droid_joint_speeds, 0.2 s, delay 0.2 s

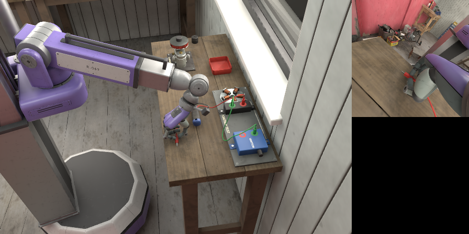R joints 31 77 87 -24 -106 152, 412 -329 6, 0 -14 -99, -100 1 0, 0, tips 18 35 102, 19 58 103, 6 35 83, -8 30 75, -18 31 68. Torso joints 630. Camera 175 -1084 950, 21 66 -72, 93 -36 -6

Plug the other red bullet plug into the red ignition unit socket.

[0.00, 0.10, -0.012, -0.02, -0.09, -0.05, 1.00, 0.002, 0.014, -0.006, 0.004, -0.012, -0.008, 0.000, -0.003, -0.006, 0.000, 0.000, -0.005, 0.000, 0.000, 0.000, 0.000]
